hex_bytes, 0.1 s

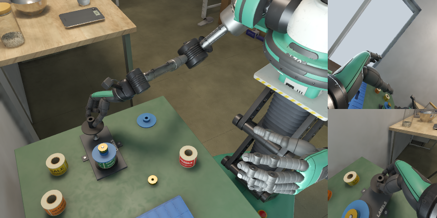R -240 647 586, -39 80 -46, -74 2 67, 8, tips 16 31 124, 16 63 125, 7 45 62, -10 43 56, -22 42 51. L 162 372 280, -88 2 47, 45 34 82, 96, tips 15 12 123, 21 -106 124, 4 -106 125, -13 -107 122, -28 -104 102. Camera 749, 0 71 70, 100 0 0

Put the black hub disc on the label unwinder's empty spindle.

800800800800800800FFF800800800800800800800800800800800800800800800800800800800800800000800800800800800800800800800800800800800800800
